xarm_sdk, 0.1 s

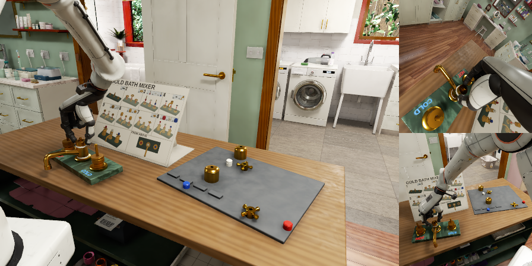R 625 107 103, 0 0 -100, 25 97 0, 21, tips 21 38 176, 23 96 177, 9 63 99, -14 59 88, -31 58 79. Base. Camera -191 -369 464, 93 6 -36, 8 -100 2
arm.set_servo_cartesian([625.2, 106.6, 102.9, -179.9, 0.2, 165.4])
arm.set_gripper_position(129)
arm.move_thumb(20.7, 37.8, 176.3)
arm.move_index(23.3, 96.3, 177.1)
arm.move_middle(9.4, 63.4, 98.9)
arm.move_ring(-14.2, 59.5, 87.9)
arm.move_little(-31.1, 58.3, 79.4)
base.move(0.0, 0.0, 0.0)

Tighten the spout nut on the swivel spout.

arm.set_servo_cartesian([625.2, 106.6, 102.0, -179.9, 0.2, 165.3])
arm.set_gripper_position(68)
arm.move_thumb(-0.3, 45.9, 176.3)
arm.move_index(42.3, 88.3, 177.1)
arm.move_middle(9.3, 63.3, 98.9)
arm.move_ring(-14.3, 59.5, 88.1)
arm.move_little(-30.1, 58.4, 78.5)
base.move(0.1, 0.0, 0.0)
